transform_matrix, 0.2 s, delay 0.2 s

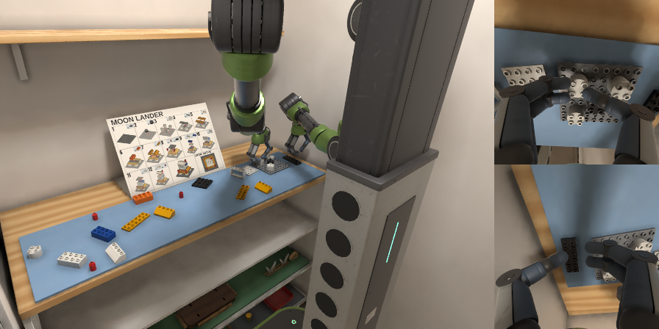R 429 -378 75, 0 0 -100, 6 100 0, 22, tips 0 -20 130, 12 19 131, -12 19 130. L 531 -246 33, 0 0 -100, 0 -100 0, 15, tips 0 16 128, 12 -16 130, -12 -15 130. Base. Camera -389 611 626, 68 -58 -44, -64 -77 3
right matrix: -0.998 0.055 0.002 0.429 0.055 0.998 0.001 -0.378 -0.002 0.001 -1.000 0.075; gripper: 0.022; thumb: 0.000 -0.020 0.130; index: 0.012 0.019 0.131; middle: -0.012 0.019 0.130
left matrix: 1.000 -0.001 -0.004 0.531 -0.001 -1.000 -0.001 -0.246 -0.004 0.001 -1.000 0.033; gripper: 0.015; thumb: 0.000 0.016 0.128; index: 0.012 -0.016 0.130; middle: -0.012 -0.015 0.130
base: 0.000 0.000 0.000

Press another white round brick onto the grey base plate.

right matrix: -0.998 0.055 0.001 0.459 0.055 0.998 0.003 -0.390 -0.001 0.003 -1.000 0.058; middle: -0.012 0.019 0.131
left matrix: 1.000 -0.009 -0.006 0.531 -0.009 -1.000 0.000 -0.247 -0.006 0.000 -1.000 0.035; gripper: 0.017; thumb: 0.000 0.018 0.128; index: 0.012 -0.017 0.130; middle: -0.012 -0.017 0.130
